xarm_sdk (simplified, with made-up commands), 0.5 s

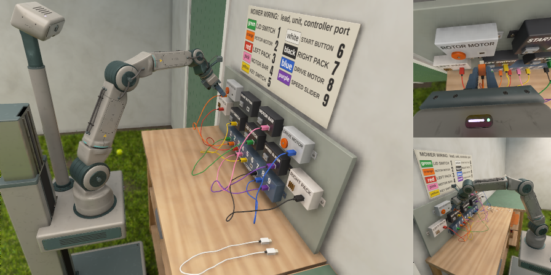R 663 250 1130, 67 0 -75, 1 -100 1, 17. Base. Camera 196 -908 1562, 29 83 -48, 95 -29 7
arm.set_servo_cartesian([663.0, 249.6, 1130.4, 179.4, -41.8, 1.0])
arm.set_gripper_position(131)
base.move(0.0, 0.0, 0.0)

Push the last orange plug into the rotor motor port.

arm.set_servo_cartesian([663.2, 248.8, 1130.0, 179.4, -41.8, 0.8])
arm.set_gripper_position(0)
